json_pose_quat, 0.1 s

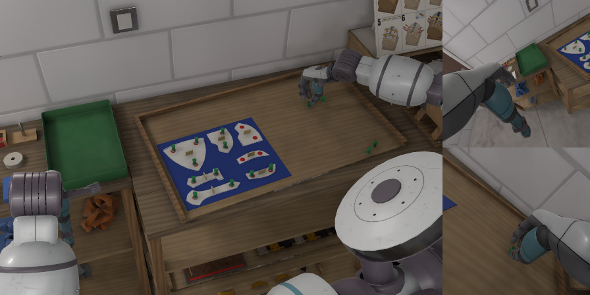R 887 -371 55, 3 0 -100, 100 3 3, 15, tips 21 40 153, 34 76 155, 9 75 155. L 561 563 310, 0 0 -100, -100 0 0, 119, tips 21 14 152, 30 -130 154, 6 -130 154. Base. Camera -179 544 1221, 61 -32 -72, -45 -89 1
{"right": {"position": [0.887, -0.371, 0.055], "rotation": [0.013, 0.696, 0.718, 0.010], "gripper": 0.015, "thumb": [0.021, 0.040, 0.153], "index": [0.034, 0.076, 0.155], "middle": [0.009, 0.075, 0.155]}, "left": {"position": [0.561, 0.563, 0.310], "rotation": [0.000, 0.707, -0.707, 0.000], "gripper": 0.119, "thumb": [0.021, 0.014, 0.152], "index": [0.030, -0.130, 0.154], "middle": [0.006, -0.130, 0.154]}, "base": [0.000, 0.000, 0.000]}

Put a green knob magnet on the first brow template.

{"right": {"position": [0.887, -0.371, 0.044], "gripper": 0.006, "thumb": [0.021, 0.045, 0.153], "index": [0.034, 0.070, 0.155], "middle": [0.009, 0.070, 0.155]}}
